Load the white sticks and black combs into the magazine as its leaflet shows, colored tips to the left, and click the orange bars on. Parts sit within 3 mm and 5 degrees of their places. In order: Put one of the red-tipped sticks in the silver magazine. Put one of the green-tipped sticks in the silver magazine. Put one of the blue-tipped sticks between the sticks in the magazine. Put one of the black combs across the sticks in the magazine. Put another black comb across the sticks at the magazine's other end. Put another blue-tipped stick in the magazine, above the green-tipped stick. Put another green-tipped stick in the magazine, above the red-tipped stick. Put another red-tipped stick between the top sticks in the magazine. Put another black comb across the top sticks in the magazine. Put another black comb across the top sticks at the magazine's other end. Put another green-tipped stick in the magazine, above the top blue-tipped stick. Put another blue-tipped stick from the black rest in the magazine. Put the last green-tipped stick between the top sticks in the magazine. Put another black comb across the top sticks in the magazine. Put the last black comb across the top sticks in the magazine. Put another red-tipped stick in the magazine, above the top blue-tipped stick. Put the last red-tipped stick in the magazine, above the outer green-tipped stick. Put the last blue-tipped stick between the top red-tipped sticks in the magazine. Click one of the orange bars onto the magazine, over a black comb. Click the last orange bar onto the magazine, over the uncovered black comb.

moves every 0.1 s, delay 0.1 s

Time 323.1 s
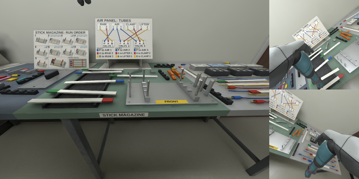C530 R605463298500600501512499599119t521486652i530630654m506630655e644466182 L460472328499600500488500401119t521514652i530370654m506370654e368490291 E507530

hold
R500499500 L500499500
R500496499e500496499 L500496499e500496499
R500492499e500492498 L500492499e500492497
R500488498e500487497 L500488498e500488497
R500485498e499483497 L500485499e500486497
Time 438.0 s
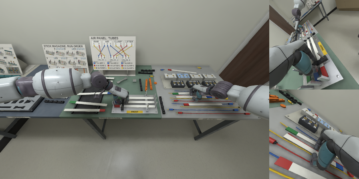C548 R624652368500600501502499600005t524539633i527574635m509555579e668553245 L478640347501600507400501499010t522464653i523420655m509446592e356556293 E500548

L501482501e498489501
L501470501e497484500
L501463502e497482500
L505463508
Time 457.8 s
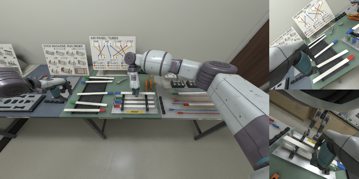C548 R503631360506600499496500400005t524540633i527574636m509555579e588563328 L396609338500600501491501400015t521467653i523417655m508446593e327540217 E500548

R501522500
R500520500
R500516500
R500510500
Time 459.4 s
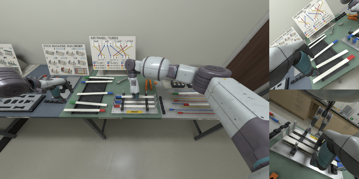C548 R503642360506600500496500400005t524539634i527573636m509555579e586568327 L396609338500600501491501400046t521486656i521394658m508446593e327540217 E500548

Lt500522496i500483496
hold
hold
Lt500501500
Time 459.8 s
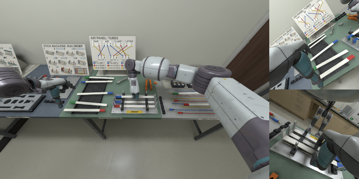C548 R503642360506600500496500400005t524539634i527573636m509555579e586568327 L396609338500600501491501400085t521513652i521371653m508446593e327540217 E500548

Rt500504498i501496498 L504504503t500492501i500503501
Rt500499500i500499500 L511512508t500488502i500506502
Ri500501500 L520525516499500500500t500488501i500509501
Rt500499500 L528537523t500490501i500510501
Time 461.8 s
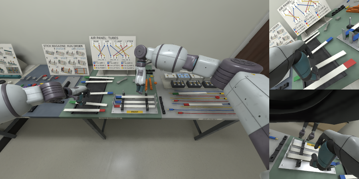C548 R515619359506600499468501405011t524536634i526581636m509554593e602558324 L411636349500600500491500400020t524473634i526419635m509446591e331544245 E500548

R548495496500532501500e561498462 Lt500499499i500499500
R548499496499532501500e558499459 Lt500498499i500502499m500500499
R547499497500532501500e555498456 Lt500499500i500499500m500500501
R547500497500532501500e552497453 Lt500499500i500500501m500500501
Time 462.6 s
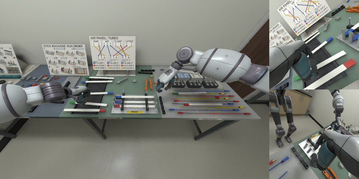C548 R553617356502600497406501466011t524536634i526581636m509554593e645555290 L411636349500600500491500400016t524467634i526417635m509446593e330544246 E500548

R547500495500532500500
R547500496500532500500
R547501496501531500500
R547500496502531500500
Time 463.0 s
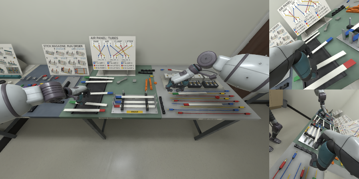C548 R571617354500600496400500510011t524536634i526581636m509554593e659552269 L411636349500600500491500400016t524467634i526417635m509446593e330544245 E500548

R547500495501532500500
R547499496501532500500
R547500496501532499500
R546500496501531499500
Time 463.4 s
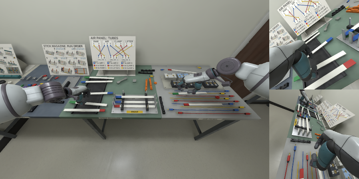C548 R590617353499600498414500552011t524536634i526581636m509554593e668547248 L411636349500600500491500400016t524467634i526417635m509446593e330544246 E500548

R546500496501532499500
R546500496501532499500
R546504496501532499500
R546510496501531499500
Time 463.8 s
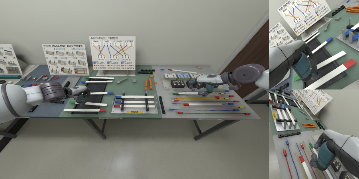C548 R609617351498600499445500584011t524536634i526581636m509554593e671542231 L411636349500600500491500400016t524467634i526417635m509446593e330544246 E500548

R546519496501531498500
R545528496500530498500
R538535497500526498500
R530538498500521498500
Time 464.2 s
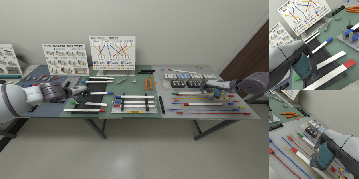C548 R627625350499600499484500599011t524536634i526581636m509554593e672539222 L411636349500600500491500400016t524467634i526417635m509446593e330544246 E500548

R519536499501513498500
R509528499501506499500
R502518500500502499500
R500508500
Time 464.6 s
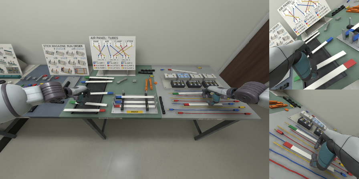C548 R634638349499600500500500600011t524536634i526581636m509554593e672541222 L411636349500600500491500400016t524467634i526417635m509446593e330544245 E500548

hold
hold
hold
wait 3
R500506500t500497499i500503499 L501506500500501500500
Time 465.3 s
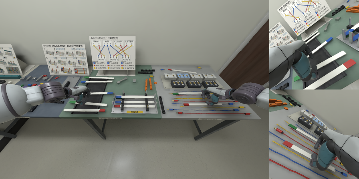C548 R634639349500600500501500600011t524536634i526581636m509554593e672541223 L411636349500600500491500400016t524467634i526417635m509446593e330544246 E500548

R500512500 L502513499
R500519500i500502500 L503521499
R500522500 L503523499500501500500
R501523499 L502523500
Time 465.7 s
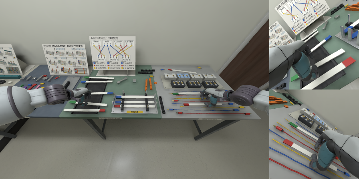C548 R634644349500600500501500600015t524534633i526583635m509554593e672542225 L412642349500600500490500401016t524467634i526417635m509446593e331545247 E500548

R501520499 L501519499
R501516499 L500514499
R499513500 L500509500
R499510500
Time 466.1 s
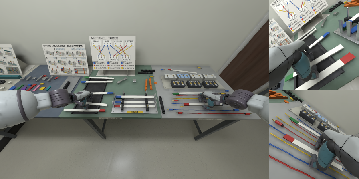C548 R634651349500600500501500600015t524533633i526583635m509554593e672545227 L412649349500600500489500401016t524467634i526417635m509446593e332547250 E500548

R500507500
L500500500
hold
Ri499502502
hold
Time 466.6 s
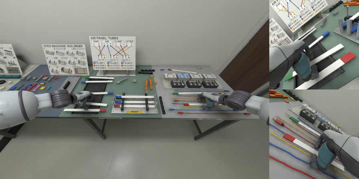C548 R634653349500600501501500600014t524533633i526582634m509554593e672545228 L412650349500600500489500401016t524467634i526417635m509446593e332548250 E500548

hold
Rt500503501i500498502 Lt500496500i500504500
Rt500504501i500497502 Lt500495500i500505500
Rt500504500 Li501505500
Rt500503500i500496501 Li501505500
Ri500496501 Li501505500
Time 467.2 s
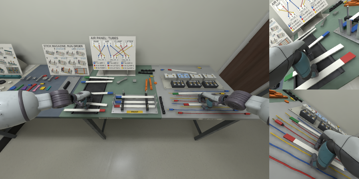C548 R634653349500600500501500600009t524537633i526579634m509554593e672545228 L412650349500600500489500401009t524463634i526422636m509446593e332548250 E500548

Rt500502500i500496501 Lt500498500i500505500
Rt500502500i500497501 Lt500498500i500505500
Rt500499500i500501501 Lt500500499i500501499
Rt500500499i500499500m500500499 Lt500498498i501503498m500500498
Rt500501499i500498500m500500497 Lm500501496
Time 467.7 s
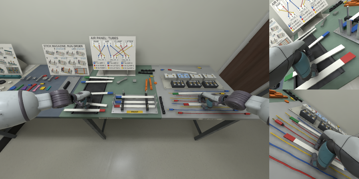C548 R634653349500600500501500600006t524539633i527575634m509554593e672545228 L412650349500600500489500401006t524462634i527426636m509446593e332548250 E500548

Rt500503499m500499496 Lt500496499i500504499
Rm500500496 Li500504499m500500496
Ri500498500m500500497 Lt500496499m500500497
Rm500501497 Lt501494498i501505498m500500496
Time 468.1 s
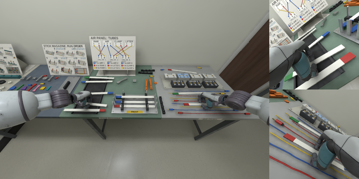C548 R634653349500600500501500600005t524539632i527575634m509554588e672545228 L412650349500600500489500401005t524462633i527427636m509446588e332548250 E500548

Li501506498m500500496
hold
L501498500t501493498i501507497m500499497
L501494500t501492497m500499497
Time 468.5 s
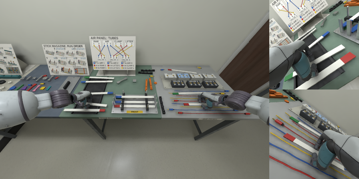C548 R634653349500600500501500600005t524539632i527575634m509555586e672545228 L412650349500600500489500401005t524462633i527427636m509446584e332548250 E500548

L500484500t501491497i502508496m500499497
L501475501
L503463500m500499498
L508456500500499501500
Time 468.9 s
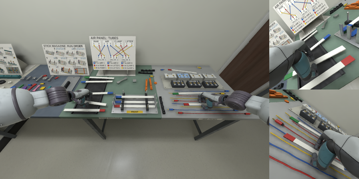C548 R634653349500600500501500600005t524539632i527575634m509555586e672545228 L413643349500600500489500401005t524461634i527427636m509445581e331546248 E500548

L516448500
L525446499e501488507
L533447499499499500500e505488518
L540452500499498500500e508488529
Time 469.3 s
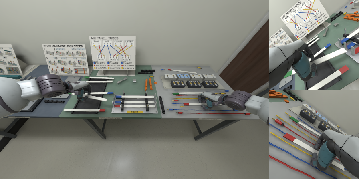C548 R634653349500600500501500600005t524539632i527575634m509555586e672545228 L419622348499600501490501400005t524461634i528427636m509444579e331543247 E500548

L549464502499497500500
L557476504
L564489506499497501500
L568496507500497501500e537499573
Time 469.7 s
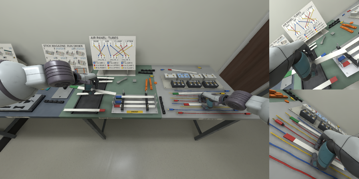C548 R634652349500600500501500600005t524539632i527575634m509555586e672545228 L439608349499600500494500400005t524461634i528427636m509444579e336539262 E500548

L570500504500497500500e543501572
L569500499500497500500e547500568
L568502491499497500500e550503564
L566502486500497500500e553504559
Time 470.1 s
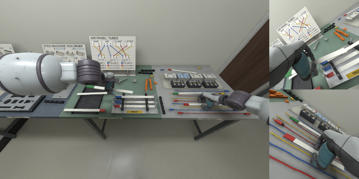C548 R634653349500600500501500600005t524539632i527575634m509555586e672545228 L466608349499600500499500400005t524461634i528427636m509444579e352539290 E500548

L565507484500497500500e557508555
L563512485500497500500e561512551
L556521489e557517542
L546526493500498500500e550520532
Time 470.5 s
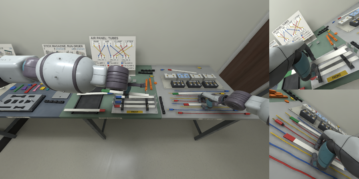C548 R634653349500600500501500600005t524539632i527575634m509555586e672545228 L492612343499600500503500400005t524461634i528427636m509444579e374542312 E500548

L531525497e535518520
L518520499
L507511500500500500500
Ri500497500m500500498 L502504500
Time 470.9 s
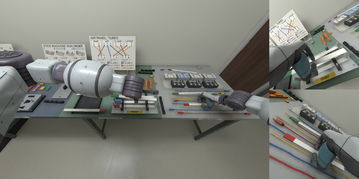C548 R634653349500600500501500600005t524539632i527575634m509555586e672545228 L503620342499600500504500400005t524461634i528427636m509444579e390549322 E500548

hold
hold
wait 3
L501503500500500499500
L501506500500499497500
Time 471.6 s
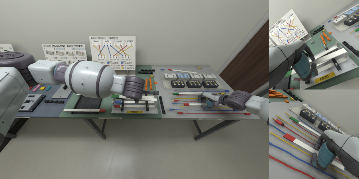C548 R634653349500600500501500600005t524539633i527574634m509555584e672545228 L503621342499600500504500400005t524461634i528427636m509444579e390550322 E500548

L500510500500499496500
L500512501500499495500
L500514501500499494500
L500516501500499495500e492511493
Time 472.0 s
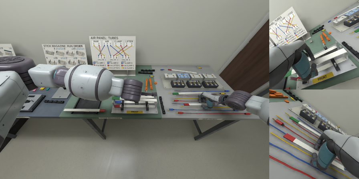C548 R634653349500600500501500600005t524539633i527574634m509555584e672545228 L504625341505600500505499400005t524461634i528427636m509444579e388553320 E500548

L500517500500499496500e495510495
L501519500e498510497
L501522500e499512498
Rt501504500 L500522501t503492496m500500499
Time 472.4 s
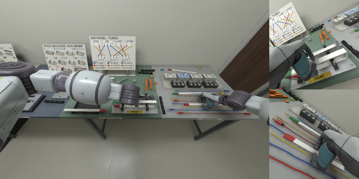C548 R634653349500600500501500600005t524539633i527574634m509555584e672545228 L504632342509600500506499400005t524461634i528427636m509444579e386558318 E500548

L500524500
L500521500
L501516500
L501510500
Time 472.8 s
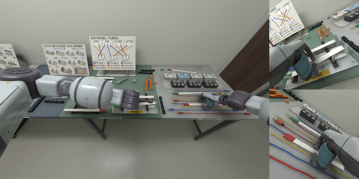C548 R634653349500600500501500600005t524539633i527575634m509555584e672545228 L504641342509600500506499400005t526461634i528427636m509444579e387563317 E500548

L500506500
L500506500
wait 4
L500505500500500500500
hold
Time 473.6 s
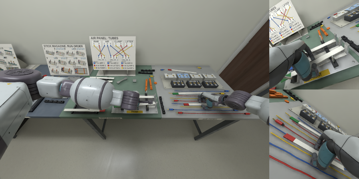C548 R634653349500600500501500600005t524540633i527575634m509555584e672545228 L504642342509600500506499400006t526462633i528427635m509444578e387565317 E500548

Lt500491498
hold
hold
L500502500
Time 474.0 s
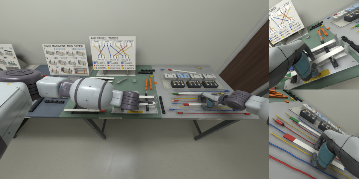C548 R634653349500600500501500600005t524540633i527575634m509555584e672545228 L504642342510600500506500400006t526462633i528427635m509444578e386565317 E500548

L500498500e501495502
L500493500
L501487500
L501484500
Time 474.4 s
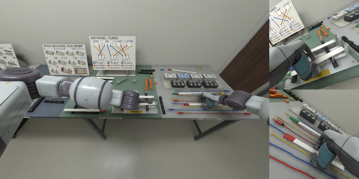C548 R634653349500600500501500600005t524539633i527575634m509555584e672545228 L504640341510600500506499400005t526461634i528427636m509444578e386563317 E500548

Rt501504499i501496499m500500498 L501483501
L500483501e499488502
L500483501
L500483501
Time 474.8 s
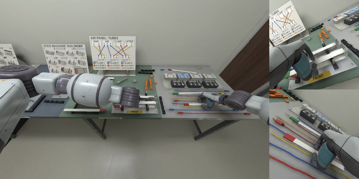C548 R634653349500600500501500600005t525539633i527575634m509555582e672545228 L504634341510600500506499400005t525461634i528428636m509444578e386560318 E500548

L500484500
L500484501
L501485501
L501487501e500490502
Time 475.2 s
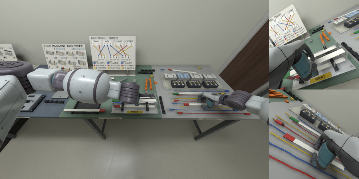C548 R634653349500600500501500600005t525539633i527575634m509555582e672545228 L504627342510600500506500400005t525461635i528428636m509444578e385556318 E500548

L501491500e500490502
L500495500e500496500
Le500499500
L500500501
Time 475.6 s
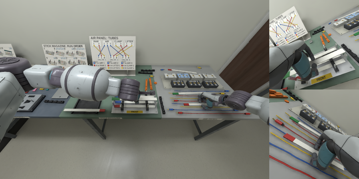C548 R634653349500600500501500600005t525539633i527575634m509555582e672545228 L504623342510600500506499400005t525461635i528428636m509444578e385554319 E500548

hold
Lt500491496
hold
hold
